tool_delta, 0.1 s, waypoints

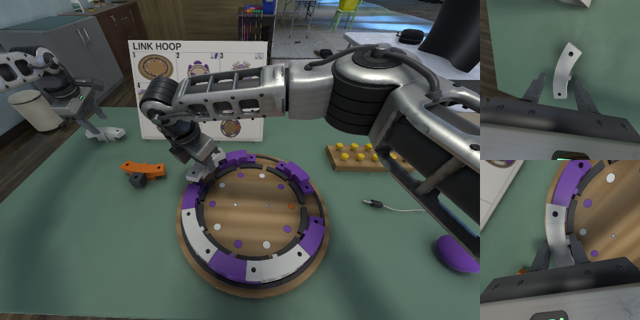R -92 355 316, 16 97 21, 79 0 -61, 35. L -465 351 492, 0 97 23, 0 23 -97, 54. Base. Head 2 47. Camera 418, 0 73 68, 100 0 0

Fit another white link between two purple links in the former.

R498501511500500499490 B500500500 E500500
